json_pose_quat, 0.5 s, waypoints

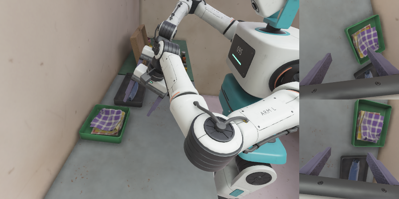R 491 -69 213, 31 7 -95, 95 -6 31, 99. L 499 97 208, 36 -12 -92, 90 -22 38, 99. Base. Camera 408 623 624, 7 -81 -58, -99 -12 4
{"right": {"position": [0.491, -0.069, 0.213], "rotation": [0.084, 0.716, 0.680, 0.136], "gripper": 0.099}, "left": {"position": [0.499, 0.097, 0.208], "rotation": [0.163, 0.773, 0.604, 0.107], "gripper": 0.099}, "base": [0.000, 0.000, 0.000]}

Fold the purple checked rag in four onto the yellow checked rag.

{"right": {"position": [0.437, -0.090, 0.251], "rotation": [0.051, 0.736, 0.668, 0.098], "gripper": 0.128}, "left": {"position": [0.445, 0.120, 0.250], "rotation": [0.115, 0.808, 0.573, 0.072], "gripper": 0.128}, "base": [0.000, 0.000, 0.001]}
